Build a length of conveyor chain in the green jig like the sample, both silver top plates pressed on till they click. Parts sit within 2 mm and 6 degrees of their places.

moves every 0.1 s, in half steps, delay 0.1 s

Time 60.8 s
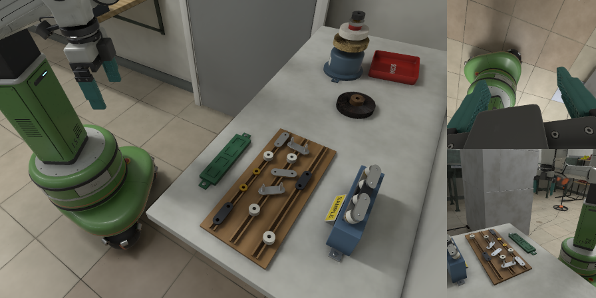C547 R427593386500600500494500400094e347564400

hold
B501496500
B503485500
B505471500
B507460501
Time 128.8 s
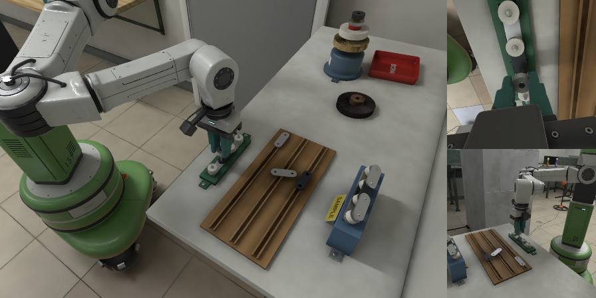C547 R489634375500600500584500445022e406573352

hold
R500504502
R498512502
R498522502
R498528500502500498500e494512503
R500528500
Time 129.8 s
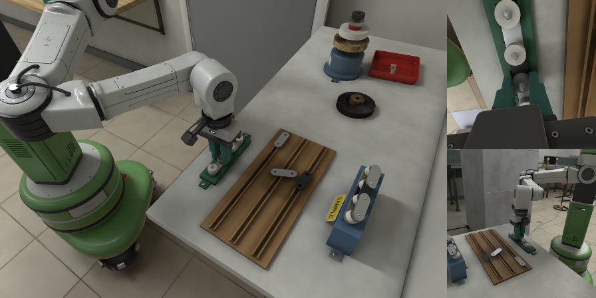C547 R489641375501600501584500445022e406577353

hold
R500500500500500500510
R500500500500500500509
hold
hold
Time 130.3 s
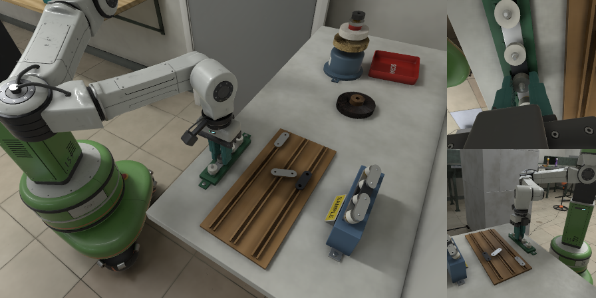C547 R489641375501600501584500445026e406577353

hold
hold
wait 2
R500480500500500500540
R500462500500502500540
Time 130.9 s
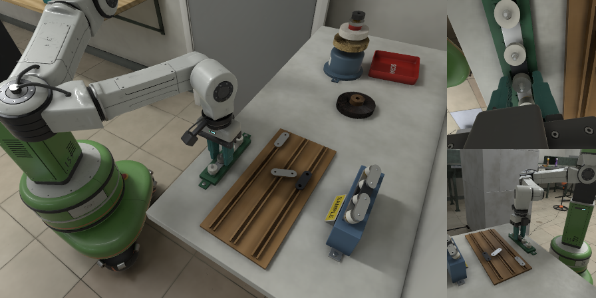C547 R489640375501600501584500445031e406576353

R506452497500506500540
R517454495500514500540
R540466486500532500540
R559482478500552500532
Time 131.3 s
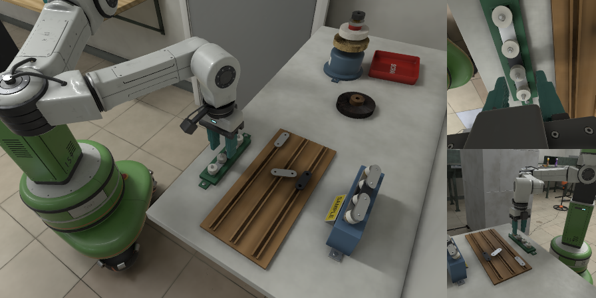C547 R493631374501600500577500436049e409572352

R569494476500564500500e565500501
R567498477500570500500e566498503
R566498475500570500500
R566498475500570500500
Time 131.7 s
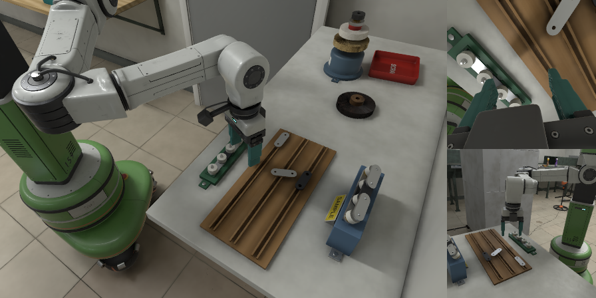C547 R507630369501600501538500407072e422572353

R564500475498570500500
R564500475498570500500
R567500477500570500500e560498515
R567500477500570500500e565498518
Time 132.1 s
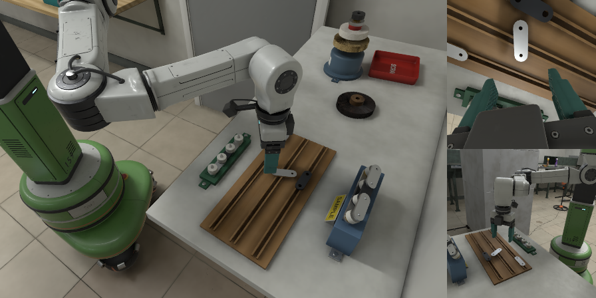C547 R521630364500600500488500401072e436573356

R570498474500570500500e567496521
R570502474500566500500e568498525
R563510478498548498500
R551518482498526498500
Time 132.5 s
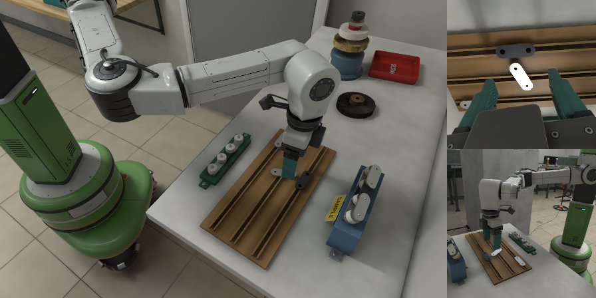C547 R536631359499600500446500416072e450573361

R530528488
R511532496500502500500
R500522500
R498508500
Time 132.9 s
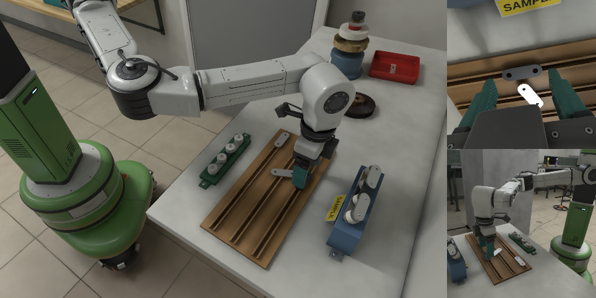C547 R540637357499600500442500419072e454576364

hold
hold
hold
R500512500
R500524498
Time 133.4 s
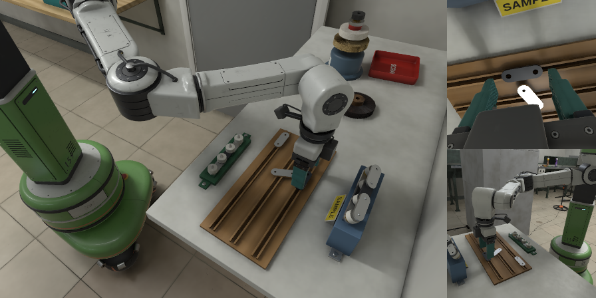C547 R539637357500600500442500418072e454576364

R498530500
R498524500
R500514500
R500504500
